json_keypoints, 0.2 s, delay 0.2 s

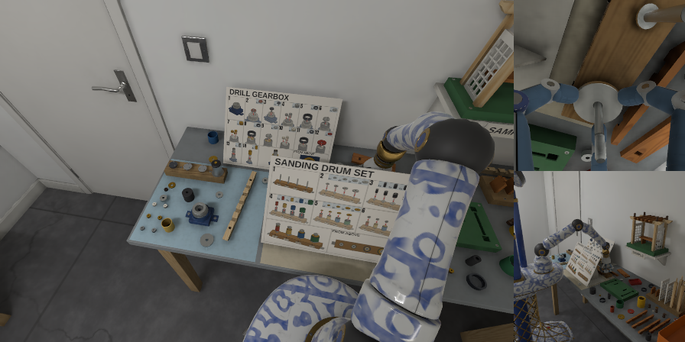R 600 -116 48, 5 0 -100, 100 -3 5, 47, tips 0 -33 135, 26 15 133, -27 15 133. Base. Camera 14 166 781, 61 13 -78, 20 -98 0
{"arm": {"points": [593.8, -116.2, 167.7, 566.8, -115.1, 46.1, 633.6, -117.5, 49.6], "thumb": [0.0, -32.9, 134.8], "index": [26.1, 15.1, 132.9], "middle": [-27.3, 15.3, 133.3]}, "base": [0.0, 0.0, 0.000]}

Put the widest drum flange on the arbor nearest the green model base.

{"arm": {"points": [594.0, -115.5, 167.2, 564.4, -114.3, 45.4, 636.6, -116.8, 49.3], "thumb": [0.0, -36.3, 139.1], "index": [28.8, 16.9, 134.4], "middle": [-30.1, 16.8, 135.5]}, "base": [0.2, -0.2, 0.000]}
